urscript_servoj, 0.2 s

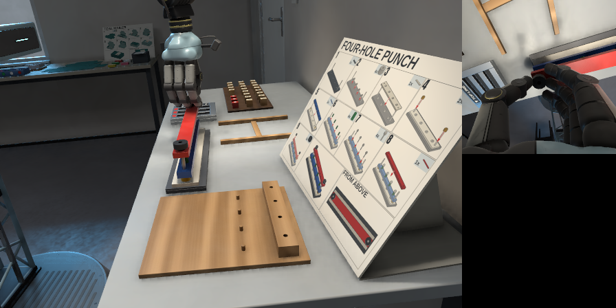R joints -52 51 -45 119 63 38 68, 601 152 118, 1 0 -100, -27 -96 -1, 23, tips 0 -24 176, 30 18 177, 0 23 178, -30 19 177. Torso joints 590. Base. Camera 768 -801 360, -7 91 -40, 100 4 -8
servoj([-0.9089, 0.8823, -0.7914, 2.0787, 1.0974, 0.6663, 1.1931])
rq_move(216)
set_thumb([0.000, -0.024, 0.176])
set_index([0.030, 0.018, 0.177])
set_middle([0.000, 0.023, 0.178])
set_ring([-0.030, 0.019, 0.177])
set_torso([0.590])
set_base([0.000, 0.000, 0.0000])

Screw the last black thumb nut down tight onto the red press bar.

servoj([-0.9381, 0.9099, -0.8335, 2.0770, 1.1342, 0.7021, 1.4584])
rq_move(241)
set_thumb([0.000, -0.019, 0.175])
set_middle([0.000, 0.016, 0.176])
set_base([0.000, 0.000, 0.0003])
